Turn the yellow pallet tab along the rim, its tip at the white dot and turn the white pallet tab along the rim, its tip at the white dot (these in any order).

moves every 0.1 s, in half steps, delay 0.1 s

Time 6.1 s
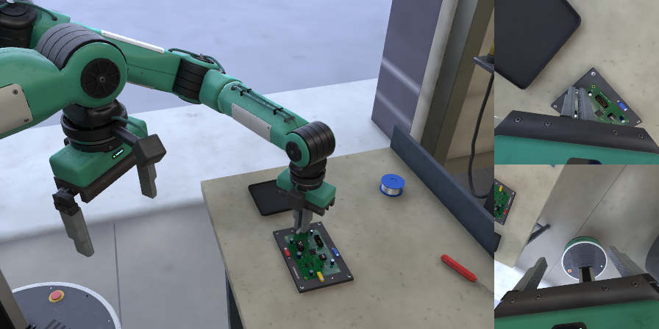C538 R456605358500600500451500413110e384553298 L525674423499600500574500432006e465623495

L498500502500576500500e508484498
L500500502500556500500
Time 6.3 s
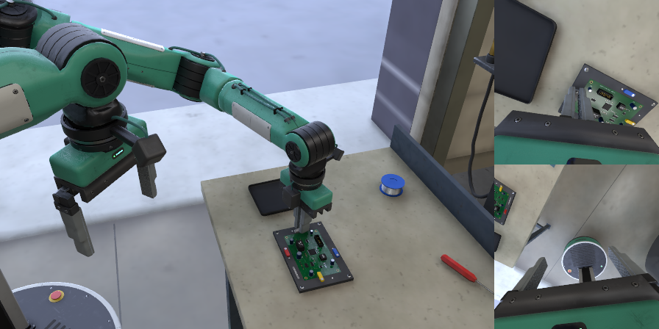C538 R456605358500600500451500413110e384553298 L525674423500600500549500413006e466621495

L500500502500536500500
L500500502500518500500
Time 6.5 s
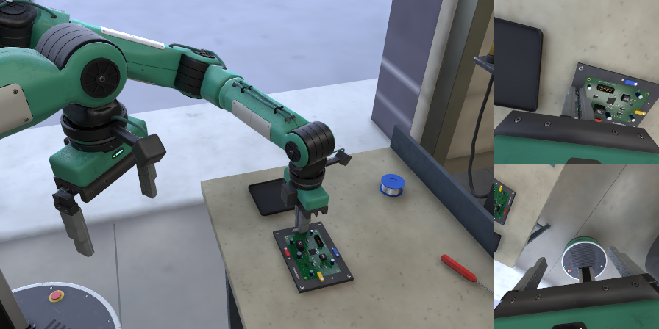C538 R456605358500600500451500413110e384553298 L525674423500600500533500406006e466620496

hold
L500500500500502500500
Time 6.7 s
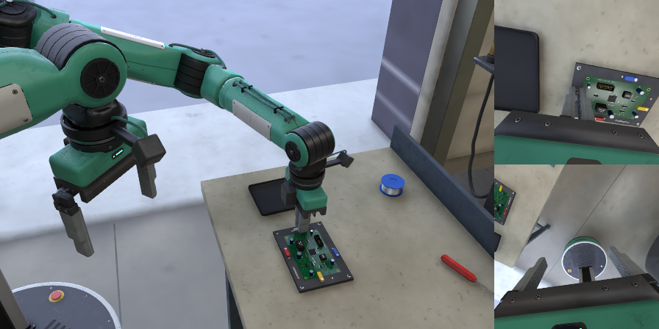C538 R456605358500600500451500413110e384553298 L525674423500600500528500404006e466619496

hold
L500500500500500500510
hold
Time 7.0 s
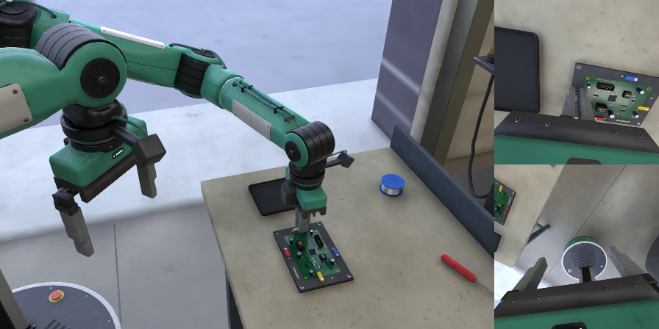C538 R456605358500600500451500413110e384553298 L525674423500600500528500404006e466619496

hold
hold
